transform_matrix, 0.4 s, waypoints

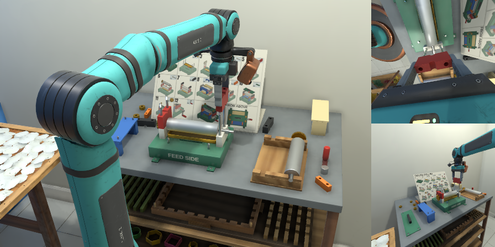R 512 -288 211, 0 0 -100, 94 -34 0, 79. Base. Camera -545 -185 737, 86 1 -50, -2 -100 -5
matrix: 0.341 0.940 -0.003 0.512 0.940 -0.341 0.002 -0.288 0.001 -0.003 -1.000 0.211; gripper: 0.079
base: 0.000 0.000 0.000

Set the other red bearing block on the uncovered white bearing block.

matrix: 0.340 0.940 0.004 0.513 0.940 -0.340 -0.001 -0.288 0.001 0.004 -1.000 0.201; gripper: 0.068
